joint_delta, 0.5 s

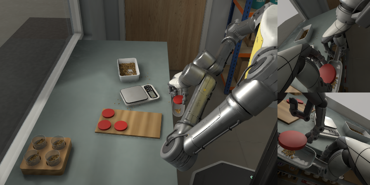R joints 21 59 -74 135 -1 -64 84, 415 -161 -4, -4 16 -99, 98 20 0, 15, tips 16 35 134, 26 66 135, 7 65 134, -11 47 60. L joints 33 22 -73 131 12 -89 59, 394 -66 52, -10 -5 -99, -81 58 5, 55, tips 13 -14 134, 26 -85 136, 7 -85 136, -11 -44 67. Torso joints 726. Base. Camera 210 950 863, 29 -74 -61, -93 -36 0

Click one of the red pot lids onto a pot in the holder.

R491542519493515548496486t493523491i499489496m499490495r500499500 L522493517422537567459485t500496500i500502500m500501500r500500500
